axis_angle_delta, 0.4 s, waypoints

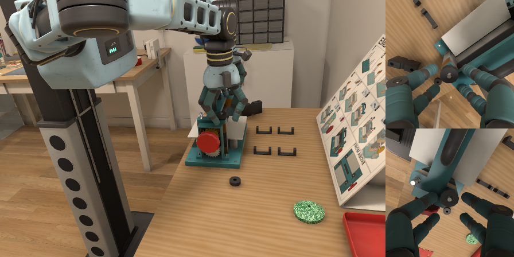R 428 -104 943, 0 0 -100, 89 46 0, 34, tips 19 -26 131, 19 25 131, -19 24 131, -19 -24 131. L 412 86 942, 0 0 -100, -61 -79 1, 34, tips 18 25 131, 19 -25 131, -19 -24 131, -19 23 131. Base. Camera 546 -757 1257, -26 85 -46, 96 24 -10

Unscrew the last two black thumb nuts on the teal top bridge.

right position: -1.3 0.8 0.0; rotation: 0.00 0.00 -1.00 64.3; gripper: 3.5; thumb: 0.0 0.0 0.0; index: 0.0 0.0 0.0; middle: 0.0 0.0 0.0; ring: 0.0 0.0 0.0
left position: 1.0 1.3 0.0; rotation: -0.01 0.00 -1.00 64.1; gripper: 3.4; thumb: 0.0 0.0 0.0; index: 0.0 -0.1 0.0; middle: 0.0 0.0 0.0; ring: 0.0 0.1 0.0
base: 0.0 0.0 0.0
